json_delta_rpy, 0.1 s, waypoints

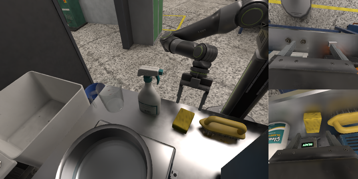R 412 -375 94, 57 -5 -82, 11 99 1, 80. L 310 321 340, 0 0 -100, 0 100 0, 110. Camera 810 -385 575, -60 -37 -72, -41 90 -12

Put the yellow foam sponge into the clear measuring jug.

{"right": {"position": {"x": 9.1, "y": 4.2, "z": -40.0}, "rotation": {"roll": -0.8, "pitch": -6.0, "yaw": 0.1}}, "left": {"position": {"x": -0.2, "y": -0.1, "z": -0.1}, "rotation": {"roll": 0.0, "pitch": -0.1, "yaw": 0.0}}}
